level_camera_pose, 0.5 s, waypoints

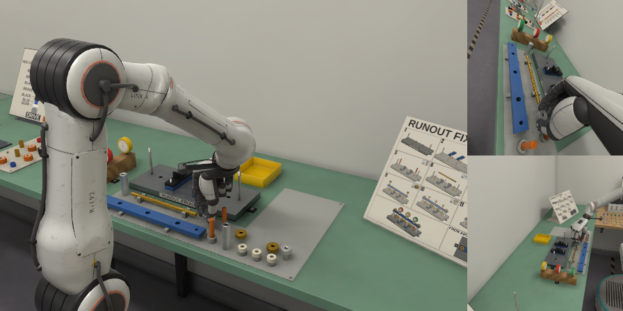R -65 631 999, 0 100 0, -35 0 94, 17, tips 22 48 176, 34 88 178, 9 86 178, -14 57 88, -30 56 79. Base. Camera 651, 0 42 91, 100 0 0
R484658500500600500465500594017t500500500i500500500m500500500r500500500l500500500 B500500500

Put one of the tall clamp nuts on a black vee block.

R478646508500600500445500584003t501513496i499494499m500493497r499502493l500502494 B500499500
